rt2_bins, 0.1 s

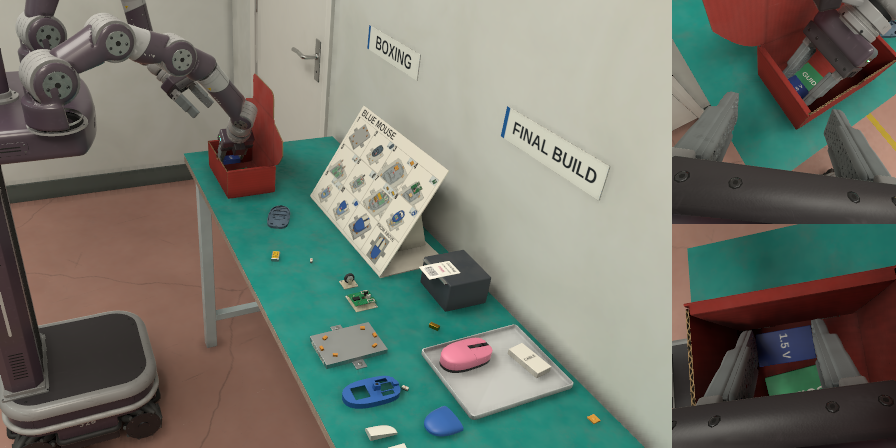R 531 59 846, -2 59 -81, 100 1 -2, 51. L 469 154 970, 58 -50 -64, -66 -75 0, 82. Base. Camera 61 -1666 1698, 38 77 -52, 91 -40 6

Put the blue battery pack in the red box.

0 128 128 124 128 128 128 123 128 128 128 128 128 128 32 128 128 128
